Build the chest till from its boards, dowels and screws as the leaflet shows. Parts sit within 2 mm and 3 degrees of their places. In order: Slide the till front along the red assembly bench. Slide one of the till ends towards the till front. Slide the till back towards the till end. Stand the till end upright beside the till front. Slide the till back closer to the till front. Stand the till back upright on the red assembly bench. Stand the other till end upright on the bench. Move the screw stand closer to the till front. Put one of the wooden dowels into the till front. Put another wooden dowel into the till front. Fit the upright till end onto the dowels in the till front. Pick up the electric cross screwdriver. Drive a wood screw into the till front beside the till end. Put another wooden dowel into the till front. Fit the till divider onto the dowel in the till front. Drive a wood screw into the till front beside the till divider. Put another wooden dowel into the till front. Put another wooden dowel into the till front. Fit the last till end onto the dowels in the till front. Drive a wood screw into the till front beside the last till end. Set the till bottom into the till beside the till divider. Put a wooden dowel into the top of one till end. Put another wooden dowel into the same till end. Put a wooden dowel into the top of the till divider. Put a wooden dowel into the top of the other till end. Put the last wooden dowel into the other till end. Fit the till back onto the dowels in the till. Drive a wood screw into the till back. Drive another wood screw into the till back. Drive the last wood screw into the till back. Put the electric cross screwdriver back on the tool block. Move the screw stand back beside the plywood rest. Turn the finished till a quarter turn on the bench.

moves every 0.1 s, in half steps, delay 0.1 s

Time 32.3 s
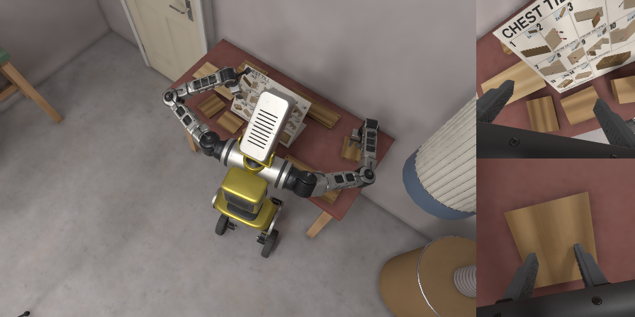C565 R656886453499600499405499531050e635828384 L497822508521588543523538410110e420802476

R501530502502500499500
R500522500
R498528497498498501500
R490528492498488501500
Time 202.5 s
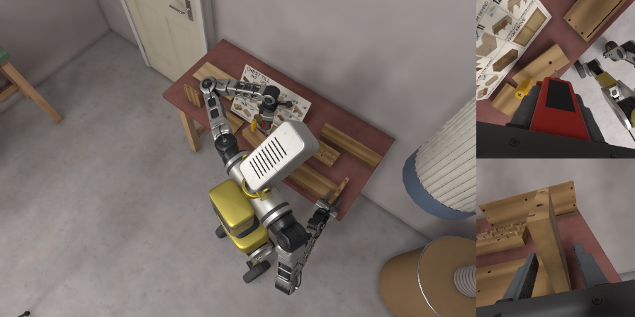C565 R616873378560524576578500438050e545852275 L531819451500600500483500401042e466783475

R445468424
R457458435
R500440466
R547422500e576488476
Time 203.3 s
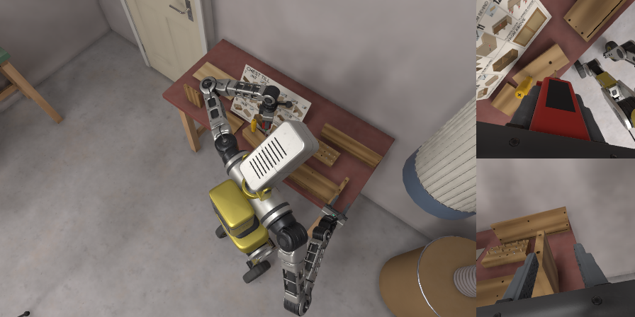C565 R620846365560524576578500438050e558839258 L531819451500600500483500401042e466783475

R562394523e612458522
R549394519e594454524
R536396514500500500500e578454523
R528402508e562456519
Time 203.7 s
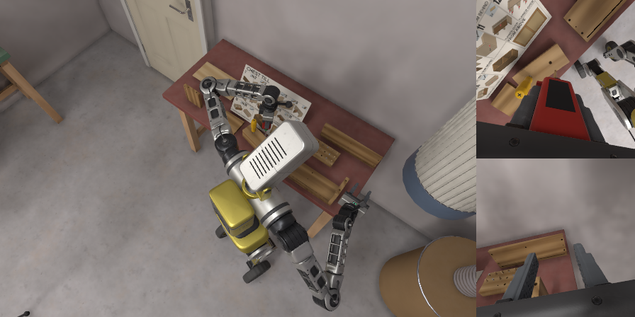C565 R634823371560524576578500438050e583830262 L531818451500600500483500401042e466783475

R516424504
R508450502
R502476501
R500492500
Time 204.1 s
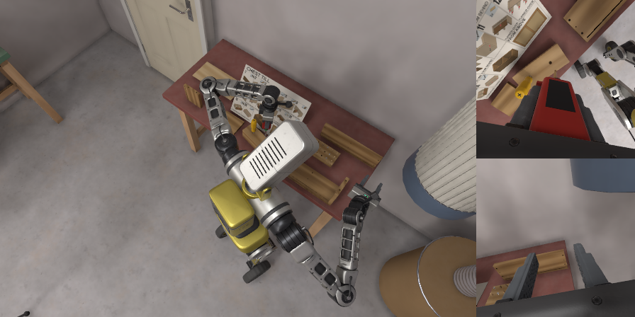C565 R638805372560524576578500438050e594822266 L531819451500600500483500401042e466783475

hold
hold
B499500502
B495500509
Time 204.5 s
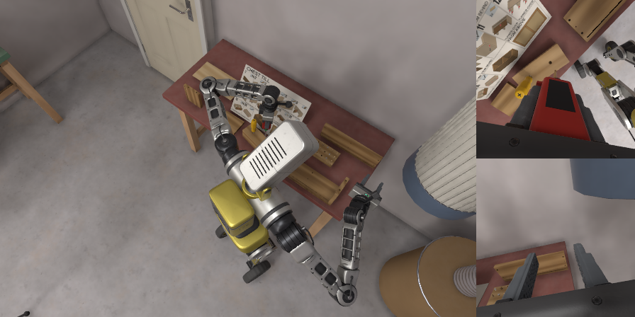C565 R638805372560524576578500438050e594821266 L531819451500600500483500401042e466783475

B489500519
B482500530
R497498501 B477499539
L496498500 B472499548
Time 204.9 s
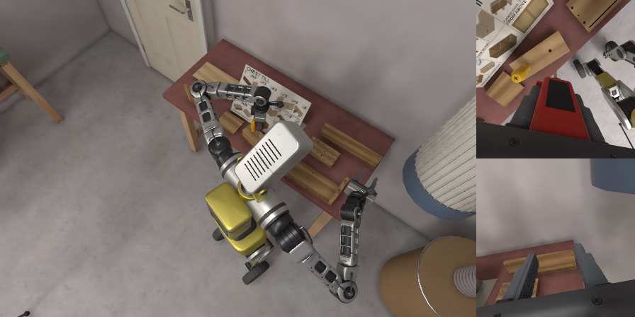C565 R632805379555524580582500443050e595822268 L519819449500600500490500401042e455783471

R499500502 B468498556
B464498562
B461497568
B459497572
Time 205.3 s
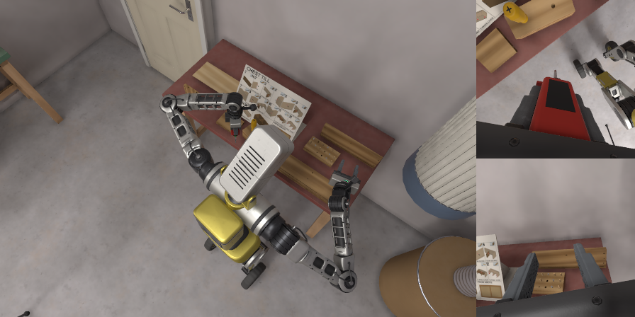C565 R612805392540524589591500459050e596822277 L489819441500600500508500400042e424783452

B457497575
B456497577
B456497578
B456497577
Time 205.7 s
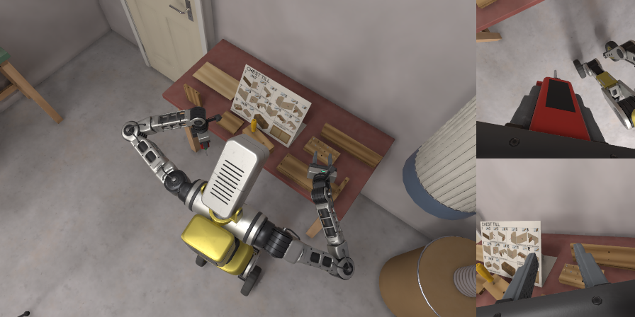C565 R581805405515524596599500485050e595822291 L448819420500600500534500406042e380783408

B458497574
B460497571
B462497566
B466498560
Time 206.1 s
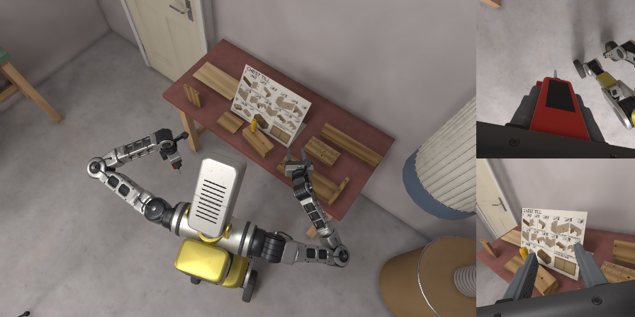C565 R556805409496524597600500504050e593822299 L423819397500600500552500414042e361783377

B470499552
B475499544
B480499536
L502498501 B485500527
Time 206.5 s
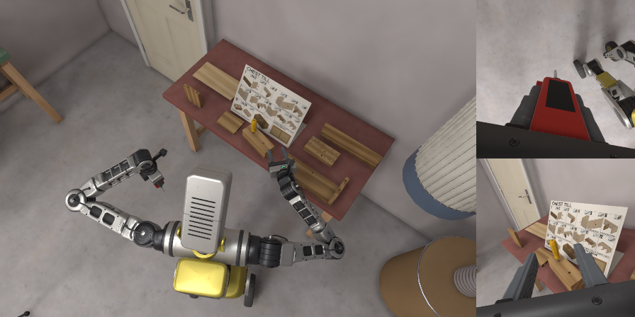C565 R534805408480524595598500521050e589822307 L405819374500600500565500424042e346783340

R504500501 B491500516
R504500499 L502498502 B497500507
B505500506
B515500514
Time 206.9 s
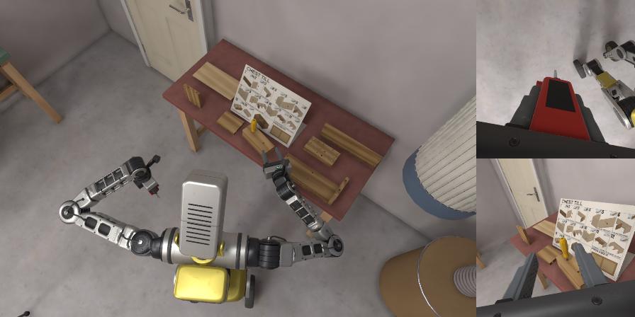C565 R531805408477524594597500524050e588822308 L403818370500600500568500426042e344783334

B525501526
R497502505 L499500504 B535501536
B544502545
L498498502 B551503553
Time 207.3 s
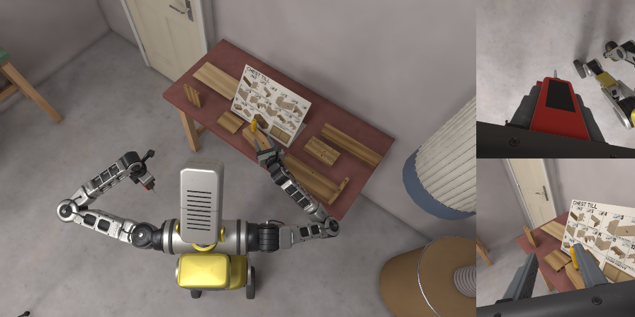C565 R518805429467524591594500534050e586822337 L395818378500600500575500434042e340783336

R498502504 B557503559
L498500500 B561503563
B564504566
B565504568
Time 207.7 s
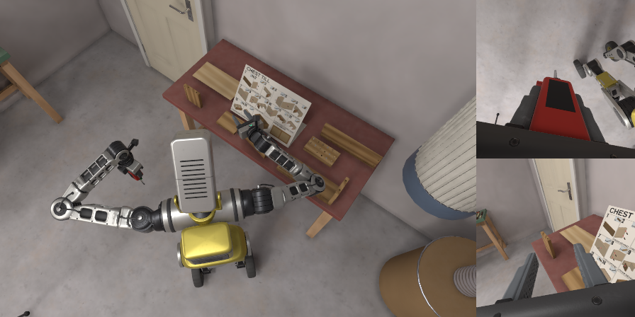C565 R493805460452524584587500550050e578822373 L381818388500600500585500448042e335783337

B564504567
B562504564
B558504560
B553503555
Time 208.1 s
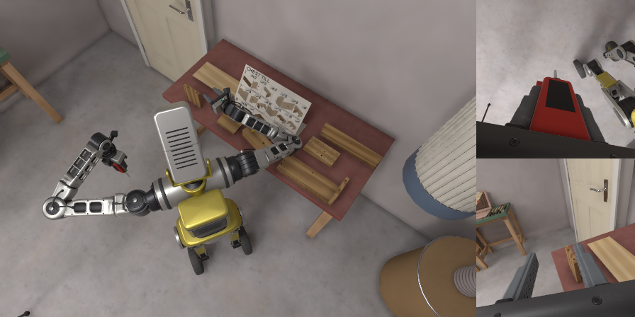C565 R457805490436524573575500566050e557822423 L362819397500600500594500466042e327783337

B546502548
B537501539
R503498497 B528501529
B518501519
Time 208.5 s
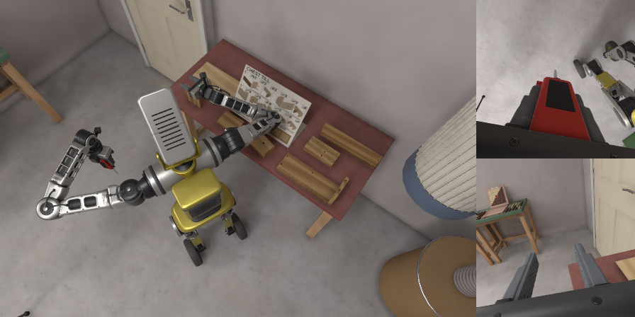C565 R429805506426524563565500576050e536822456 L348819401500600500598500480042e322783336

R504498497 B508500509
L503496499 B504500497
B507500486
B514499475
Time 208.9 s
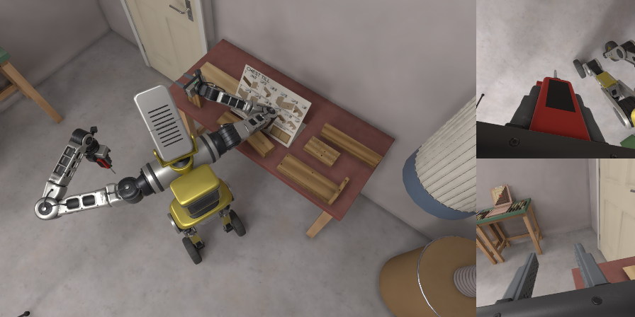C565 R427805509426524563565500576050e532822462 L345818404500600500598500480042e319783340

R500502504 L497500505 B520499464
R503502503 B526499454
L502498501 B531499446
B535498439
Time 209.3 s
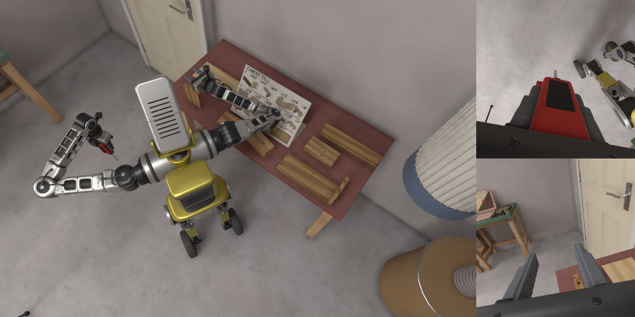C565 R441805520435524572574500567050e538821459 L345818427500600500594500467042e310783367

R501502503 L501498503500502500500 B539497432
R504500501500502500500 B541497427
L502498502 B542497425
B542497424
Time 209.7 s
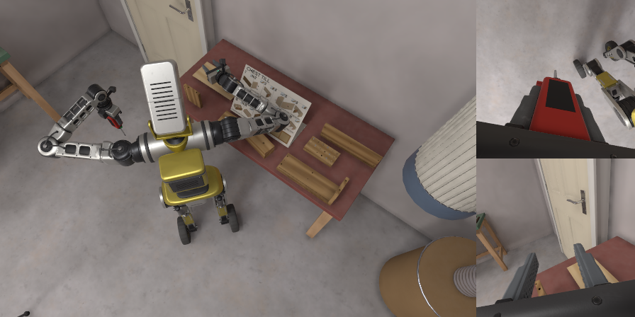C565 R466805534453524585588500548050e547821453 L352819465500600500584500446042e305783414

R500500500 B542497425
B541497427
B539498431
B535498436
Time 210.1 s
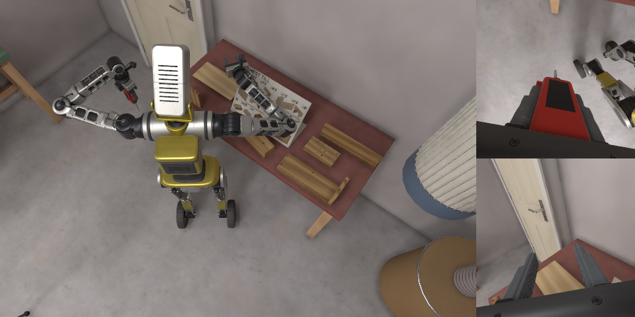C565 R490805542471524593596500530050e553821447 L365819497500600500572500430042e308783451

B531498443
B527499451
B522499461
R498500499 B516499471
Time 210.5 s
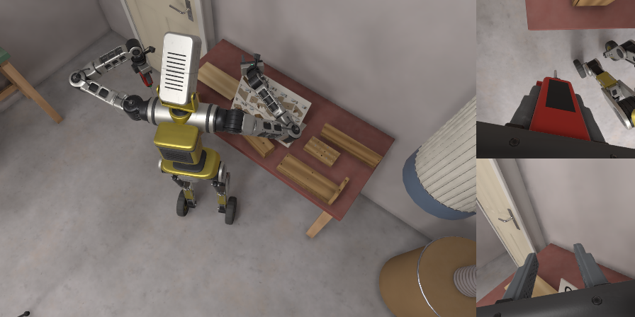C565 R512805544487524596599500513050e558821439 L381819521500600500559500419042e317783487

R498500499 L499496496 B510500482
R497498499500498500500 L496496495
L497498497
hold
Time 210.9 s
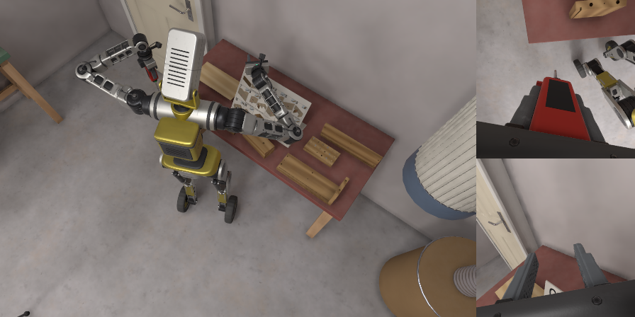C565 R517805544491524597600500510050e559821437 L385819526500600500555500417042e321783498

hold
R501502502 L501498502
hold
hold
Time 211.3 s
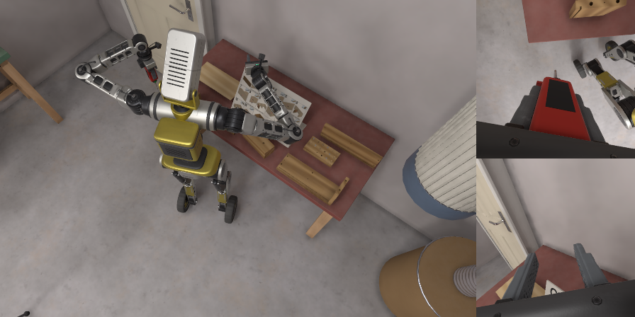C565 R517805544491524597600500510050e559821437 L385818526500600500555500417042e321783498

hold
R523512482491504510468
R546524461481508519500
R551526451477508520500e520440428
R549526450475508521500e507460434
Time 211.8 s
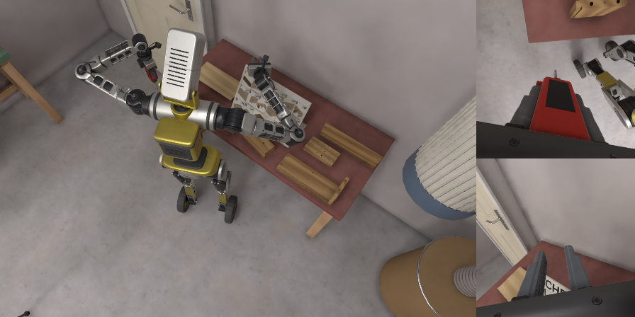C565 R523808539492532594599510505018e563812426 L385818526500600500555500417042e321783498

R548526448475510521500e495486441
R550526447477512520500
R560530433472516524500
R578540406461522530500
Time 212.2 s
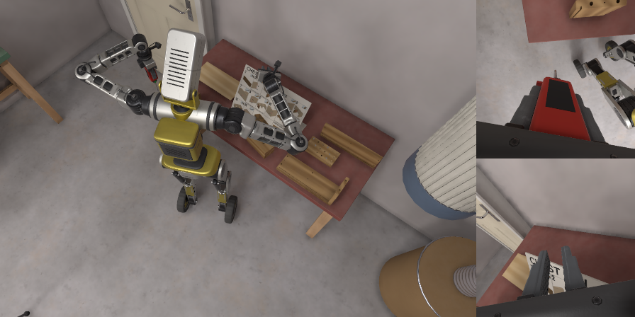C565 R532813529492546589597524496018e561812417 L385819526500600500555500417042e321783498

R590548383455528534500
R598552366451534536500
R605560355450538534500
R609572354451540529500
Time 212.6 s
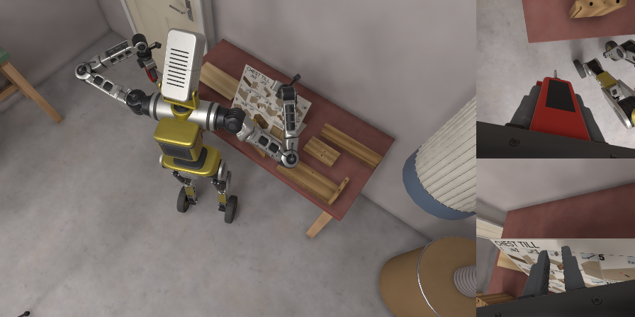C565 R554824500494573568582542462018e549824401 L385818526500600500555500417042e321783498

R608584356454540526500
R602590358456540521500
R598594358457542517500
R599592355458542512500
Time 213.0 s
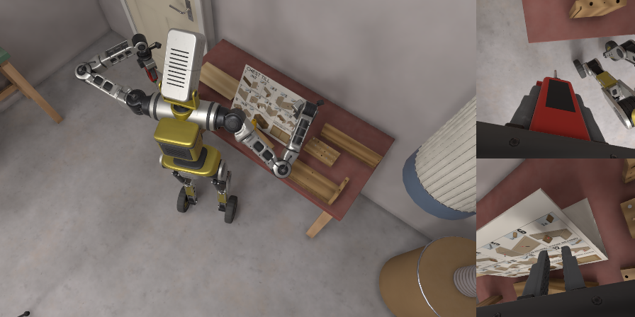C565 R577842469496590542557537427018e542824392 L385818526500600500555500417042e321783498

R602588358459544510500
R601584367460544507500
R600582384463538504500
R600580422471530501500
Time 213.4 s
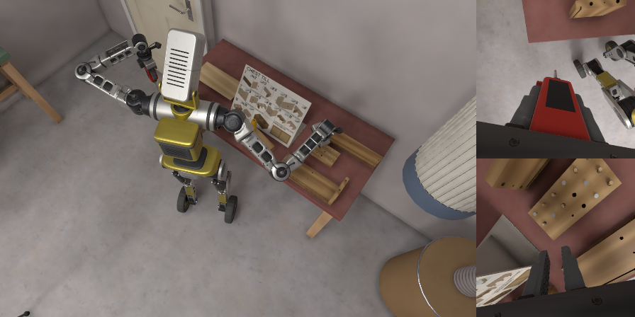C565 R597858443498598519531518407018e543821390 L385818526500600500555500417042e321783498

R599578454478524499500
R580562475484516497500
R557540487489510497500
R530520494
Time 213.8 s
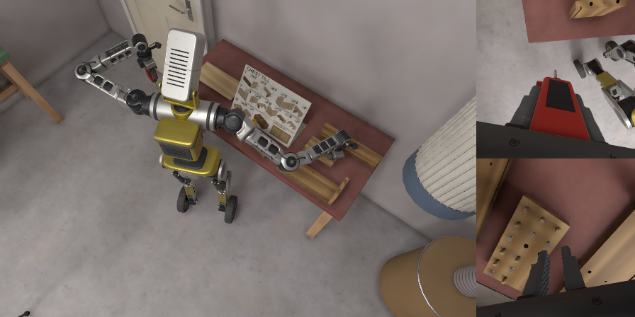C565 R619875431499600502512502401018e555815402 L385818526500600500555500417042e321783498

hold
hold
hold
hold
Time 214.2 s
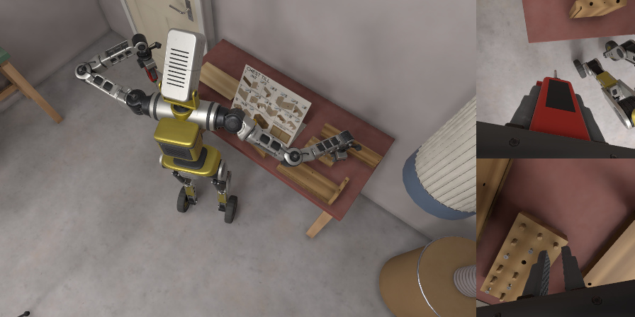C565 R621876431500600500511500401018e555815403 L385818526500600500555500417042e321783498

R500508500
R497516499
R497526499
R500532500
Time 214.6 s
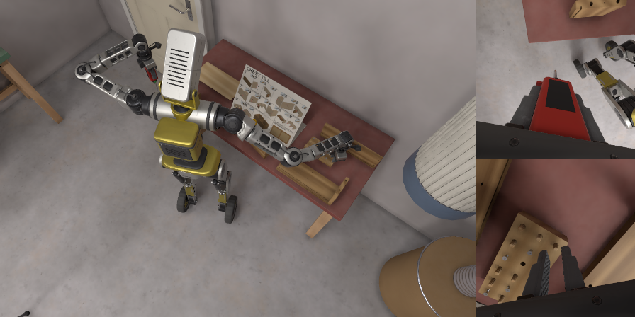C565 R621878431500600500511500401018e555815404 L385818526500600500555500417042e321783498

R500528500
R499522498
R499514496
R497506499
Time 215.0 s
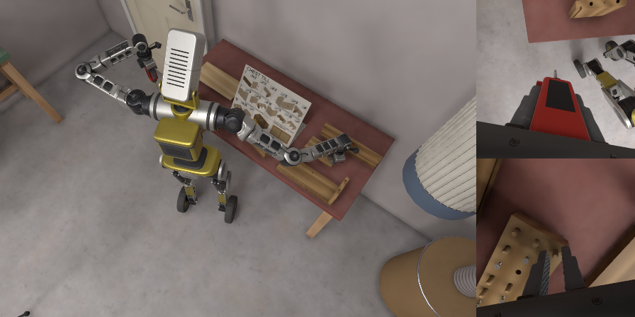C565 R621884431500600500511500401018e555817405 L385818526500600500555500417042e321783498

R498502501
hold
R500500500500500500482
hold
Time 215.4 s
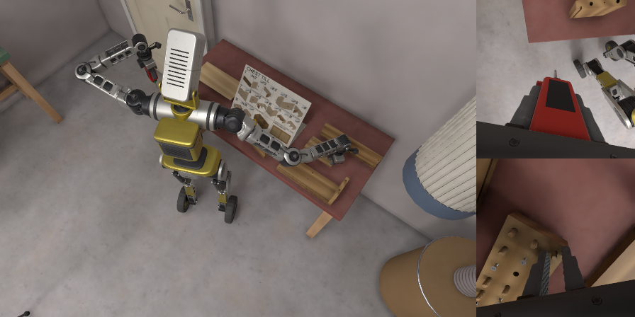C565 R620885430500600500511500401018e554817405 L385818526500600500555500417042e321783498

hold
hold
hold
hold
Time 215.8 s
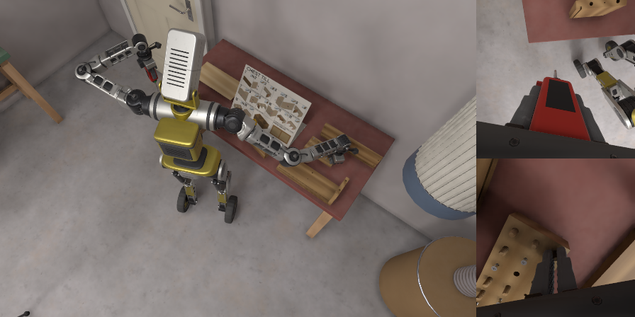C565 R620885431500600500511500401006e554817405 L385818526500600500555500417042e321783498

hold
hold
hold
hold
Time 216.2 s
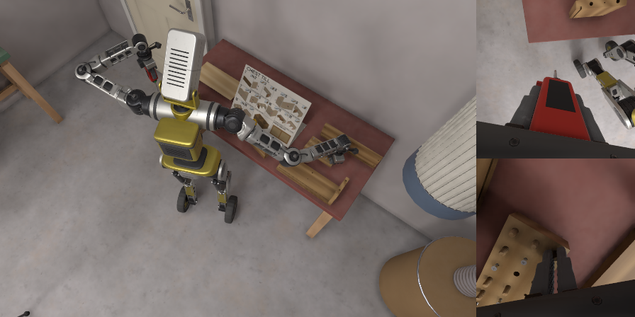C565 R620885431500600500511500401006e554817405 L385818526500600500555500417042e321783498

R500492500
R500482500500502500500
R492468496500506500500
R479460488500516500500e486490465
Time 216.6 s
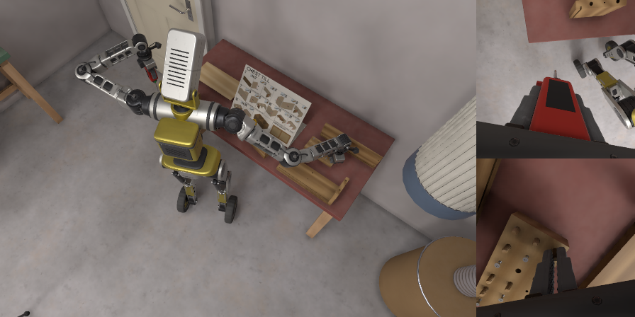C565 R620881430500600500509500400006e554817403 L385818526500600500555500417042e321783498

R451468474500540500500
R423480460500562500500
R412494451501574502500
R413506453501576502500
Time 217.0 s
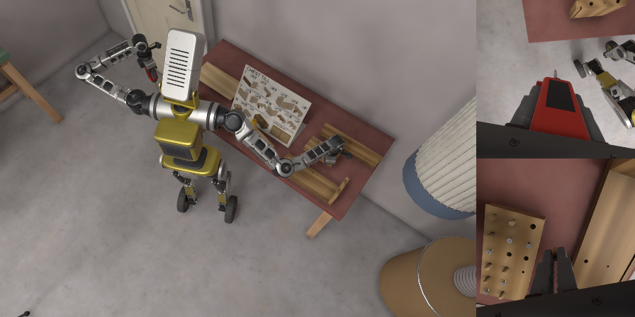C565 R605876423501600500468500405006e541821389 L385819526500600500555500417042e321783499

R432512466499560503500
R455512479499540503500
R478508491501522502500
R492504496
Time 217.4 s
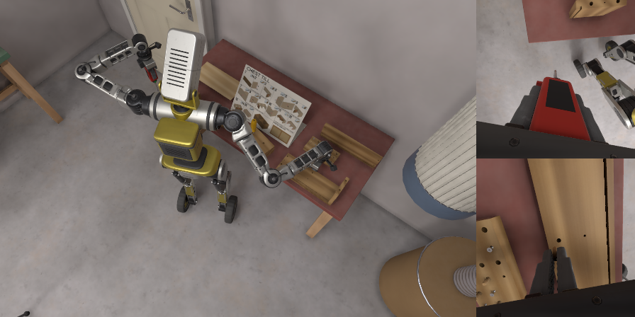C565 R595877417500600500439500421006e532825384 L385818526500600500555500417042e321783498

hold
hold
R499508498
R499516496
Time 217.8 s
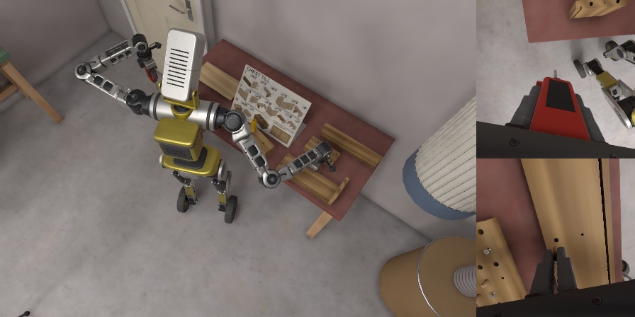C565 R594878417500600500438500422006e531826383 L385818526500600500555500417042e321783498

R499522496500502500500
R501526496
R499526498
R498520501
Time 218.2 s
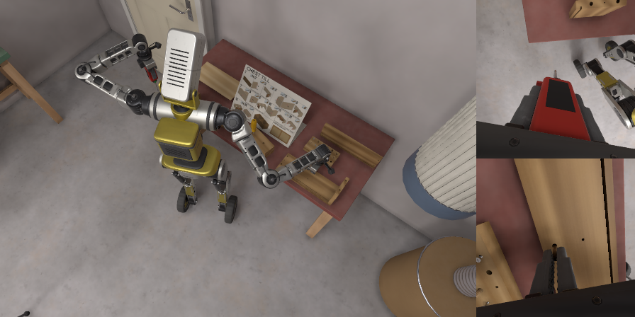C565 R594884416499600500437500422006e530827384 L385818526500600500555500417042e321783498

R499514498
R499510498
hold
hold
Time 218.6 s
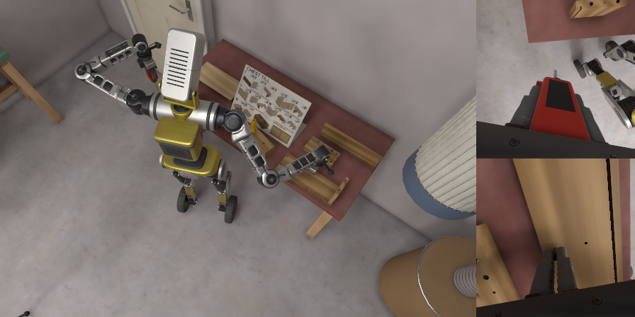C565 R595885416500600500437500422006e530828384 L385818526500600500555500417042e321783498

hold
R497500499
hold
R499498498500500500514
R500498500500500500510
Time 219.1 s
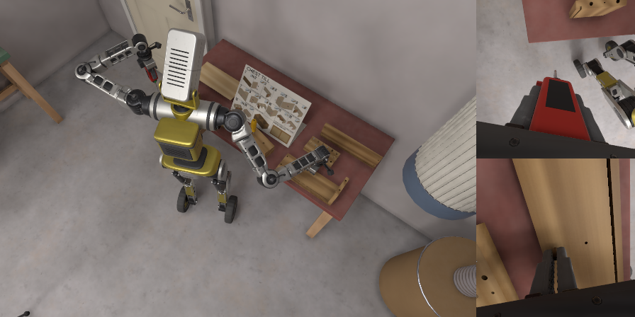C565 R594885416500600500437500422020e530828384 L385819526500600500555500417042e321783498

hold
hold
R500498500
R502492499
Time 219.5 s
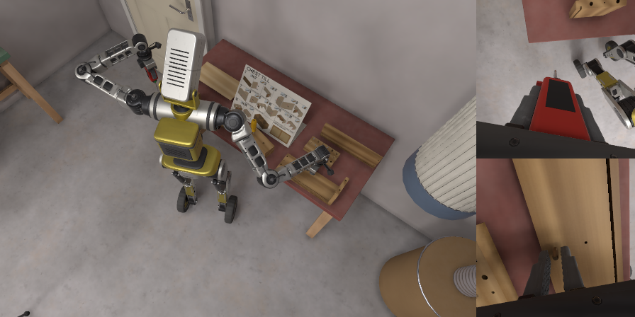C565 R594885416500600500437500422016e530828384 L385818526500600500555500417042e321783498

R501484497
R502482499
R502482499
hold
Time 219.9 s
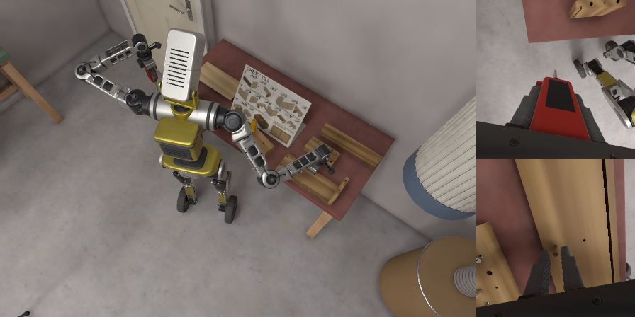C565 R595882416500600500437500422016e530827384 L385818526500600500555500417042e321783498

hold
R500500500500500500484
hold
hold
